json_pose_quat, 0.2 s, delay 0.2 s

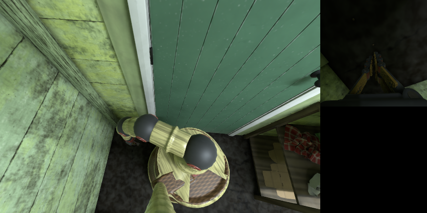R 389 291 68, 0 0 -100, -59 81 0, 3. Base. Head -25 64. Camera 32 170 1482, 39 -19 -90, -42 -91 1
{"arm": {"position": [0.389, 0.291, 0.068], "rotation": [0.000, 0.311, -0.950, 0.000], "gripper": 0.003}, "base": [0.000, 0.000, 0.000], "head": [-0.438, 1.118]}

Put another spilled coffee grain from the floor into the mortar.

{"arm": {"position": [0.381, 0.289, 0.057], "rotation": [0.000, 0.311, -0.950, -0.001], "gripper": 0.006}}
